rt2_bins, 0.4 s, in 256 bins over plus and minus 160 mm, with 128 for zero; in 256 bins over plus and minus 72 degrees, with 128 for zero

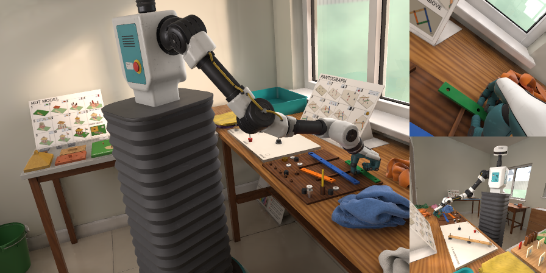R 467 -525 8, 4 8 -100, 92 -39 0, 8, tips 17 30 107, 18 62 109, 6 44 74, -10 40 66, -21 39 60. Base. Camera -658 -1089 634, 57 75 -34, 76 -63 -12

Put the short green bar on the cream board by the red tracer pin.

0 128 128 133 128 128 128 255 129 132 125 129 124 125 128 129 125 128 128 125 129 128 125 128 128 128
